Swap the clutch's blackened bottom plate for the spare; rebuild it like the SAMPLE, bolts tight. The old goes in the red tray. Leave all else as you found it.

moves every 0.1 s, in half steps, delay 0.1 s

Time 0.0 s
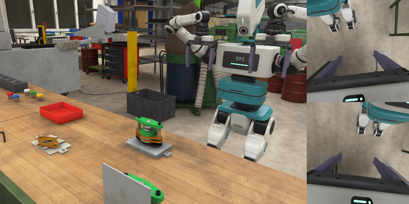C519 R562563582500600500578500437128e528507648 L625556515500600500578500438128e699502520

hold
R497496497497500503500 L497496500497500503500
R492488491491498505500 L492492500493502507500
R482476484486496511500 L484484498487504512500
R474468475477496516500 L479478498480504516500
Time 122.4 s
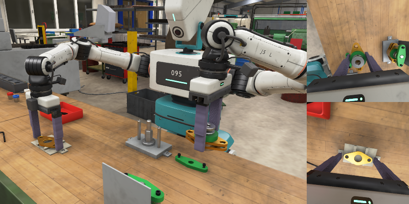C519 R409606438500600501581501441128e420532512 L533576386500600500439500421058e604534392

hold
R501500501500500500460
R501500501500500500490
R501500501500500500490
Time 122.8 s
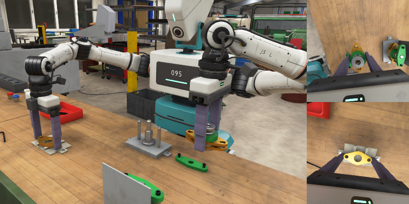C519 R409606438500600500581501441111e420532512 L533576386500600500439500421058e604534392

R500500500500500500490
hold
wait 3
R499482501
R501462501
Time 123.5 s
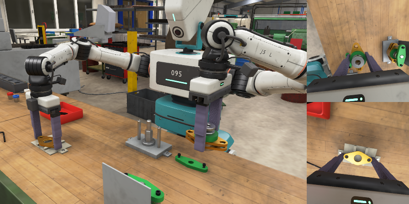C519 R409606438500600501581501441111e420532511 L533576386500600500439500421058e604534392

R508450500
R523448501e508472503
R550452500e511466503
R578456501
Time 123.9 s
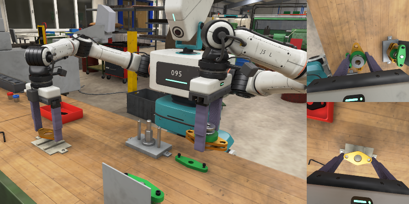C519 R411597438500600500581501441111e421528512 L533576386500600500439500421058e604533392

R595460501500502500500
R602460503
R602462503
R602462503e523466489
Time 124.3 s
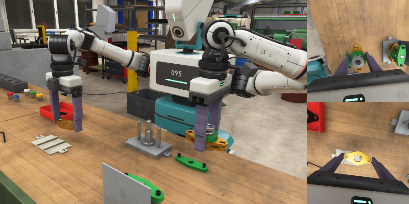C519 R430588438499600500580501440111e424521513 L533576386500600500439500421058e604534392

R602464503500502497500e527464485
R603464501
R603470501
R603478501
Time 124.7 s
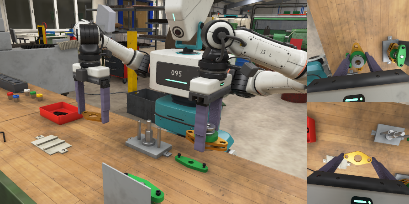C519 R453580438500600500579500439111e429514510 L533576386500600500439500421058e604534392

R605486500500500500500
R606492501e542472466
R607496503e546474467
R605500503e546480464
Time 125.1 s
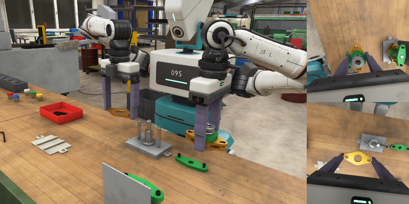C519 R475577438499600501579501439111e438508503 L533576386500600500439500421058e604533392

R588504502e539486468
R565506502e530492477
R537516501e516500485
R516524499
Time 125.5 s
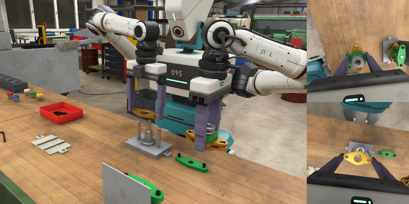C519 R495578439499600500579501439111e447505496 L534576386500600500439500421058e604533392

R504528499
R500526503
R500516503
hold
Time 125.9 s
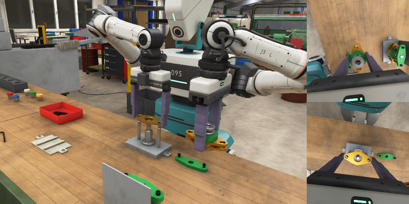C519 R497584439500600500579501439111e447507494 L533576386500600500439500421058e604533392

hold
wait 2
R499498499
R500498497499500499500
R500502497
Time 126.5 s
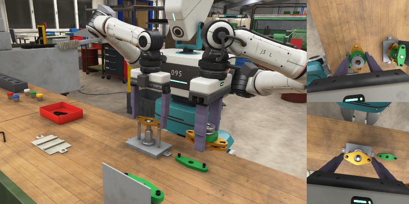C519 R497584438500600500579500439111e447507494 L533576386500600500439500421058e604533392

R501504499
R500506500
R500508500
R501508501
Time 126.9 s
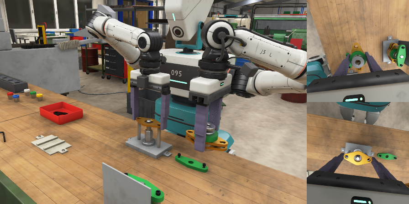C519 R497585438500600500579500439111e446508493 L533576386500600500439500421058e604533392

R500510503
R500512500
R500510500
R500508500
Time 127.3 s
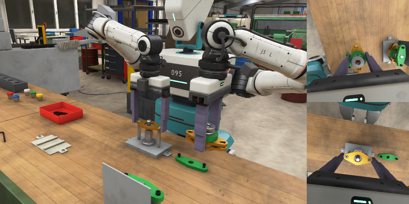C519 R497588438500600500579500439111e446508493 L533576386500600500439500421058e604533392

R500510500
R500510500
R500510500
R500510500
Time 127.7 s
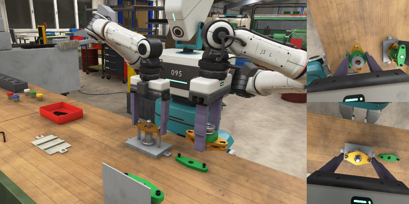C519 R497590438500600500579500439111e446509492 L533576386500600500439500421058e604533392

R500510500
R500510500
R500510500
R500510500e504496499
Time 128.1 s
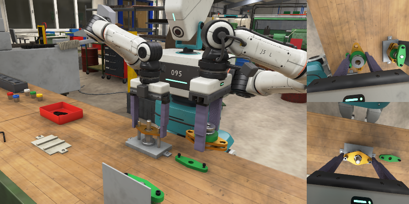C519 R497593438500600500579500439111e445510491 L533576386500600500439500421058e604533392

R500508500e504496499
R500508500
R500510500
R500510500
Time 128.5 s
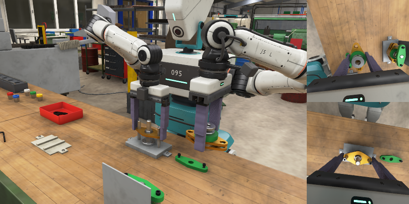C519 R497595438500600500579500439111e446510491 L533576386500600500439500421058e604533392

R500510500
R500510500
R500510500
R500510500
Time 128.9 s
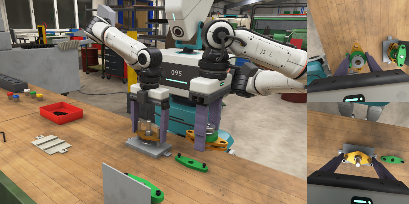C519 R497598438500600500579500439111e446511490 L533576386500600500439500421058e604533392

R500510500
R500510500
R500510500
R500510500
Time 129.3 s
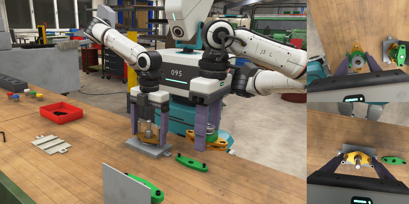C519 R497600438500600500579500439111e445512489 L533576386500600500439500421058e604533392

R500510500
R500508500
hold
hold
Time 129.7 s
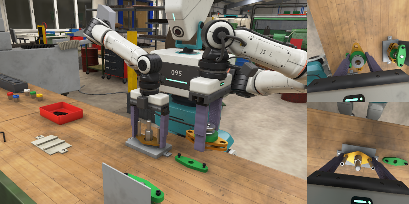C519 R497602438500600500579500439111e445513489 L533576386500600500439500421058e604533392

R500498500
hold
hold
hold
R500500500500500500517
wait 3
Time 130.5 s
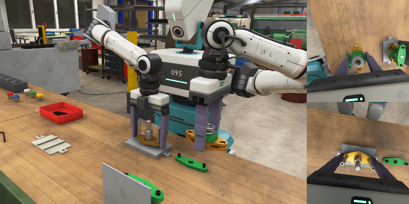C519 R497602438500600500579500439123e445513489 L533576386500600500439500421058e604533392

hold
hold
R500494503
R501478501
R501456501
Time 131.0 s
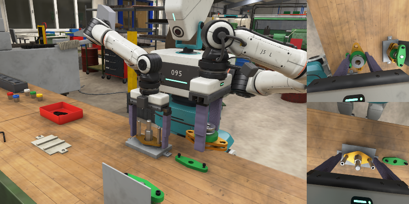C519 R497601438500600500579500439128e445513489 L533576386500600500439500421058e604533392

R500436500
R499424501 L496494507
R499420501e509470521 L488494519
R491426505 L475494538
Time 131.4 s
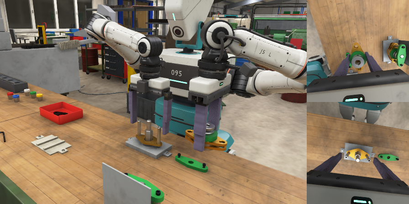C519 R497587438500600500579500439128e446509492 L533576387500600500439500421058e604533392

R473440518 L463494554
R447460531 L453494567
R424476542 L450494569
R411484549e444506575 L449494571e449476502
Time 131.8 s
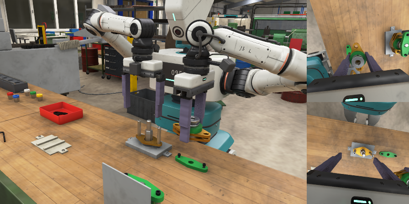C519 R488575442500600500579500439128e443505500 L524576399500600500439500421058e597531391

R407486553e447508581 L451494571e446474504
R405486554e451514579 L451494571e442478506
R404488553e456522578 L450494569e439478508
R405488551e461524575 L449494571e437478513
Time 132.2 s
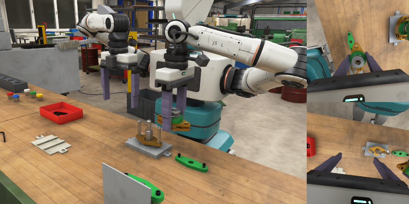C519 R468572454501600500579499439128e431508517 L513576415500600500439500421058e585526392

R405488551e467526573 L450492572e435478515
R407486553e474528571 L451494571e436480517
R407486553e478528567 L452494568e437482524
R408486551e483528563 L457496560e444484523
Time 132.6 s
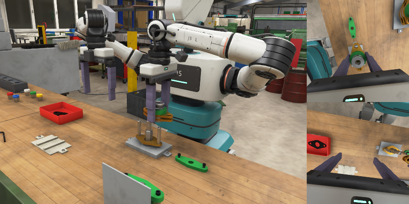C519 R447569465501600500579499439128e423514533 L502576430500600500439500421058e570522395

R411488549e487528556 L471502542e463492516
R424490542e492524544 L485510522e481500507
R444492531e495516530 L494516508e494506500
R466494519 L500514503e500504497
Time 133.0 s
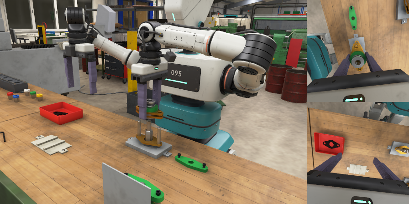C519 R429567475501600500579499439128e420520546 L497578438500600500439500421058e560520399

R484496507
hold
hold
R501500501
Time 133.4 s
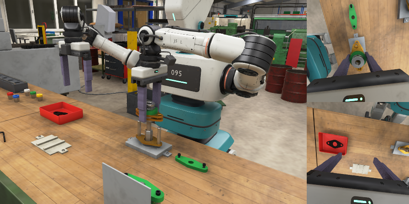C519 R426566476501600500579500439128e420521548 L497580438500600500439500421058e560521398

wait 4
L500496500
hold
hold
hold
L500496500
L500500500
L501504499
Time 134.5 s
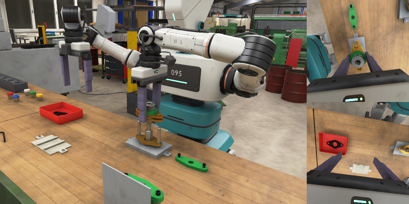C519 R426566476500600500579500439128e420521548 L497581438500600500439500421058e560521398

L501506499
L500506500
L500506503
L500506503
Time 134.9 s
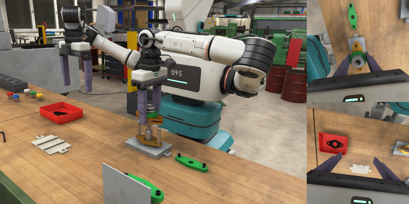C519 R426566476500600500579500439128e420521548 L497583438500600500439500421058e560522398

L500506500
L500506500
L500506500
L501506501
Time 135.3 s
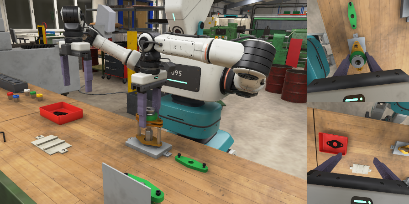C519 R426566476500600500579500439128e420521548 L497585438500600500439500421058e560524397

L501506501
L500506500
R500500500 L500504500
L500504500
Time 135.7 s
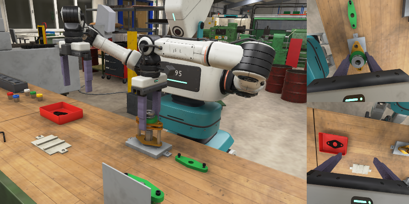C519 R426566476500600500579500439128e420521548 L497588438500600500439500421058e560525397

L500506500
L500508500
L500506500
L500504500
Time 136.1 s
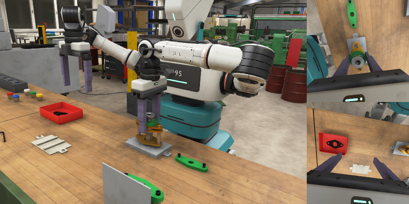C519 R426566476500600500579500439128e420521548 L497590438500600500439500421058e559526396

L500506500
L500506500
L500506500
L500506500
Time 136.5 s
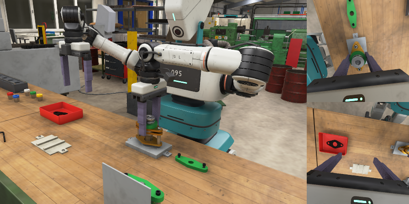C519 R426567476500600500579500439128e420521548 L497593438500600500439500421058e559527396

L500506500
L500506500
L500506500e503496500
L500506500
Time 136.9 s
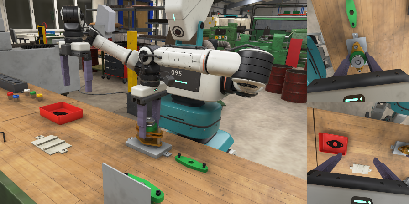C519 R426566476500600500579500439128e420521548 L497595438500600500439500421058e559528395

L500504500
L500506500
L500508500
L500506500
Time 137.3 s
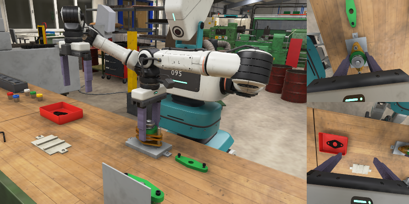C519 R426566476500600500579500439128e420521548 L497598438500600500439500421058e559529395

L500506500
L500502500
hold
hold
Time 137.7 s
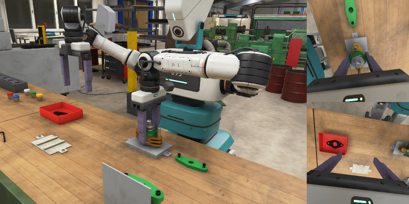C519 R426567476500600500579500439128e420521548 L497600438500600500439500421058e559530395

L500496500
hold
hold
hold
L500500500500500500518
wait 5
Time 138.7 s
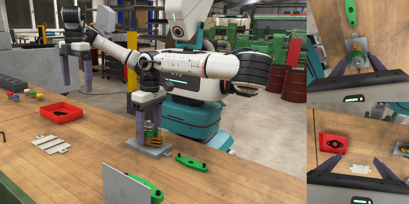C519 R426566476500600500579500439128e420521548 L497600438500600500439500421076e559530395

L500498500
L501490499
L509480495
L527482479
L548488463
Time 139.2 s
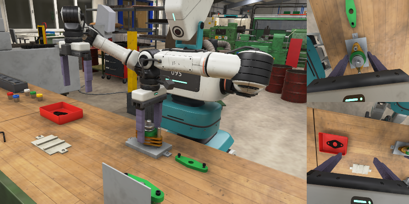C519 R426567476500600500579500439128e420521548 L498597437500600500439500421076e560529395

L565494449
L574494441e597508480
L577496441500500500500e602510486
L575498443e599516491
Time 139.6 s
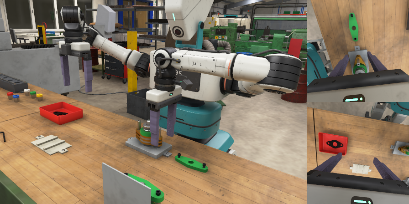C519 R426567476500600500579500439128e420521548 L510595427500600500439500421076e576530391

L571500444e589518498
L565500449
L549500462
L532500475
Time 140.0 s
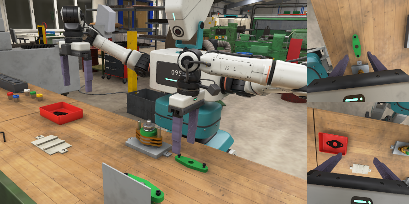C519 R426566476500600500579500439128e420521548 L526595415499600500439500421076e597534390

L514500489
hold
hold
hold
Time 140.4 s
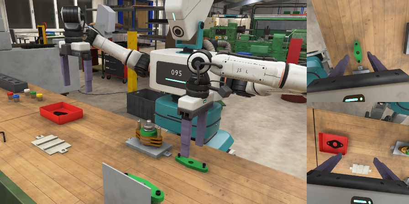C519 R426566476500600500579500439128e420521548 L530595412499600500439500421076e602536391

hold
L500516500500500500480
L500532500
L503542500
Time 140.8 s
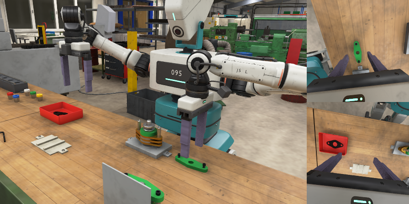C519 R426566476500600500579500439128e420521548 L530596412500600500439500421076e602536390

L500542500
L500536500
L500530500
L500518500
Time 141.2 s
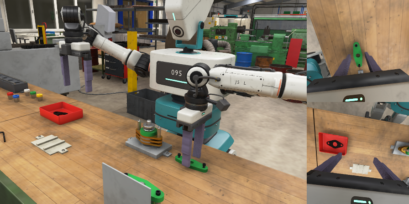C519 R426566476500600500579500439128e420521548 L530605412500600500439500421056e602540390

L500508500
L500502500
hold
L500500500500502500460
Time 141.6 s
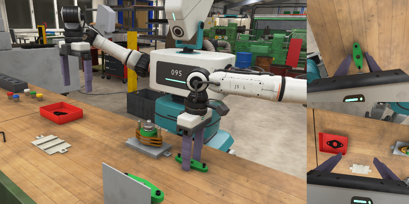C519 R426566476500600500579500439128e420521548 L530608412500600500439500421056e602542390

L500500500500500500460
L500500500500500500460
L500500500500500500460
L500500500500500500490
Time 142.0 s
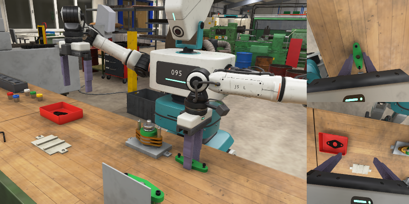C519 R426566476500600500579500439128e420521548 L530608412500600500438500421037e602542390

L500500500500500500490
L500500500500500500490
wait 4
L500482500
L500462500e497474506
L499436499e496466507
L500414500e494464508
